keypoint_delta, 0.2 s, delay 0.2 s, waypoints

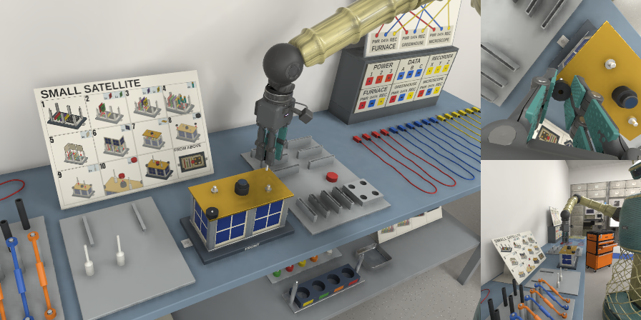R 120 545 813, 0 100 0, -61 0 -79, 23. Camera 1518, 5 57 82, 100 -9 0

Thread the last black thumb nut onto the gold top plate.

R501524499485500484512500519
